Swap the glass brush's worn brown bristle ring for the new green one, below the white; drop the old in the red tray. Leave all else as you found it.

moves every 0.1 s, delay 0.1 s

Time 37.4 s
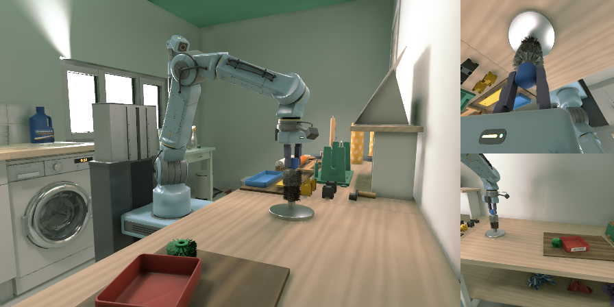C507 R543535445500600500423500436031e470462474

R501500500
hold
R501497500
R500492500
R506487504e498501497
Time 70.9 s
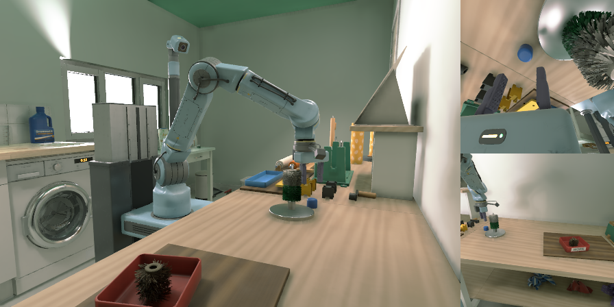C507 R559555461500600498408499460052e485471470

hold
hold
hold
R502512500500500500494
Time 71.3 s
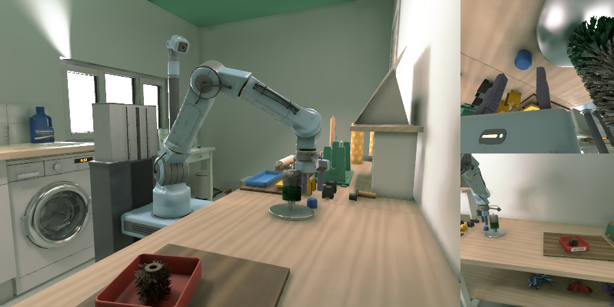C507 R559558460500600500408500460052e485471469

R504523501500500500485
R507526502
R506521503
R504513502
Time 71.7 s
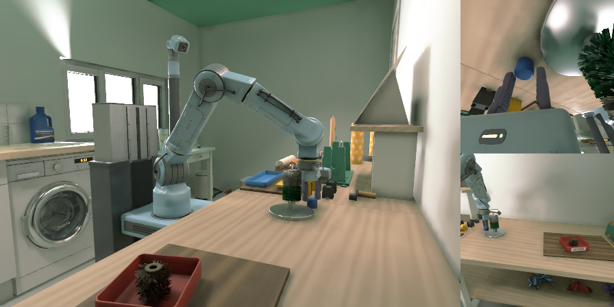C507 R561567461500600500408500460037e490476467

hold
hold
R500499500500500500463
hold
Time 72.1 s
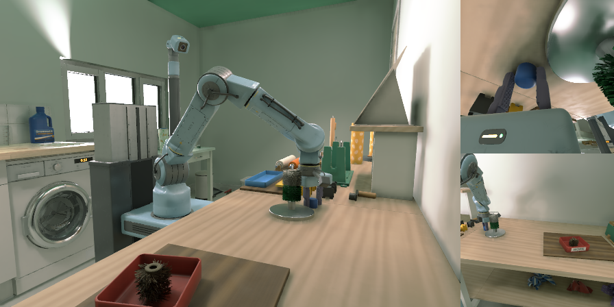C507 R562569461500600500408500460037e491476467

hold
hold
hold
hold
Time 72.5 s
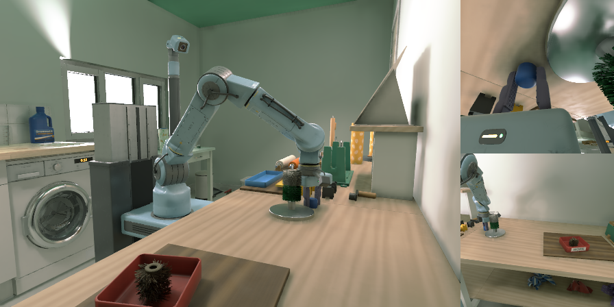C507 R562569461500600500408500460030e491476467

hold
hold
R500486500
R500470500
R500457500
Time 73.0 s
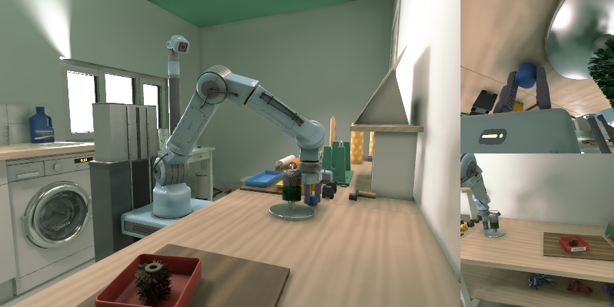C507 R562562462500600500409500460030e489474468

R500452499
R499448500
R497450499
R490455492
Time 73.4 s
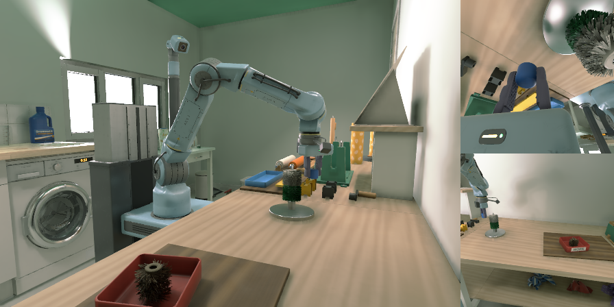C507 R561541461500600500409500460030e483467474

R481461483
R470476475
R465491471
R467499473
